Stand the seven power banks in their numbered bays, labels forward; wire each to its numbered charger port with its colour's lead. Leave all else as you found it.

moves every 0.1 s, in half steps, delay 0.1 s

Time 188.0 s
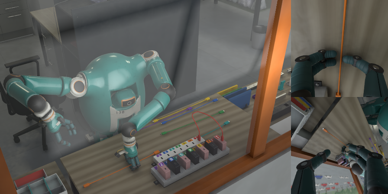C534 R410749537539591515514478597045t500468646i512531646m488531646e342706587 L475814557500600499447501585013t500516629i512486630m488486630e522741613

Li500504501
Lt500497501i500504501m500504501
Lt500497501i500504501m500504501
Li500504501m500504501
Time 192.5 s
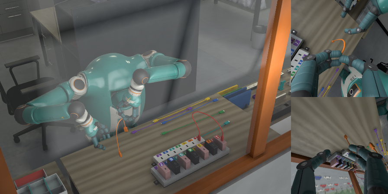C534 R447766549539591515514478597045t500468646i512531646m488531646e356734563 L470746568461591490415467540000t500507630i512496631m488497630e544713625

R512508504 L513460506503456530500e549496540
L511462505502460528500e544500537
R502500501 L509466504501464525500
L507476504502470523500
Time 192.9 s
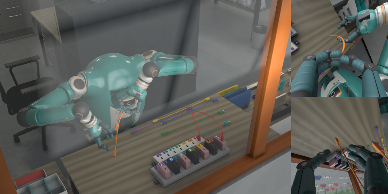C534 R450768550539591514514479597045t500468646i512531646m488531646e358736561 L473737569446581476416448512000t500507630i512496631m488497630e554712633

L507476504502474519500
L505480503501480516500
L503484504501486512500
L502490501501490507500
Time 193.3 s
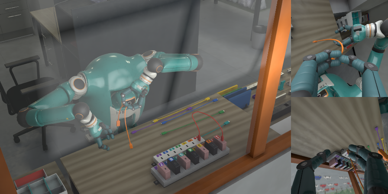C534 R450768550539591515514478597045t500468646i512531646m488531646e358736561 L474732570441573465424435495000t500507630i512496631m488497630e560712638

L503494499500494504500
hold
L500500500500498500500
hold
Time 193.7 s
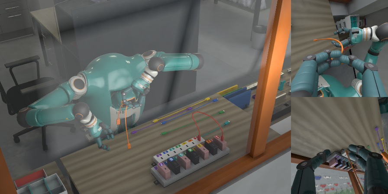C534 R450768550539591515514478597045t500468646i512531646m488531646e358736561 L474730570440570463427432491000t500507630i512496631m488497630e561712640

hold
hold
B500501500
B500503500
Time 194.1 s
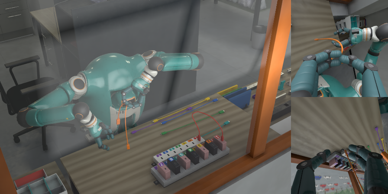C534 R450768550539591515514478597045t500468646i512531646m488531646e358736561 L474730570440571462427433490000t500507630i512496631m488497630e561712640

B500507500
B500512500
B499517500
B499520500
